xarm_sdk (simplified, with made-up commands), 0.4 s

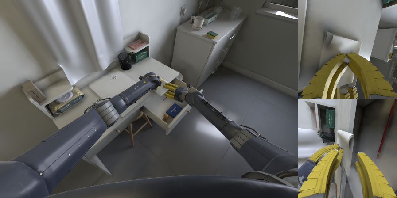R 723 -197 123, 72 62 -32, -25 -21 -95, 51. L 789 -141 130, 64 -28 -72, 66 -29 70, 0. Camera 94 -7 844, 61 -6 -79, -10 -99 0
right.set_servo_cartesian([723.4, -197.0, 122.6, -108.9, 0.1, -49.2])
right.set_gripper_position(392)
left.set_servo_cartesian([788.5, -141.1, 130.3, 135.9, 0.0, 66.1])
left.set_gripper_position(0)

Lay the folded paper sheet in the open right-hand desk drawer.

right.set_servo_cartesian([735.8, -186.8, 119.4, -109.1, 0.0, -49.4])
right.set_gripper_position(383)
left.set_servo_cartesian([787.9, -140.1, 127.2, 136.0, 0.0, 66.2])
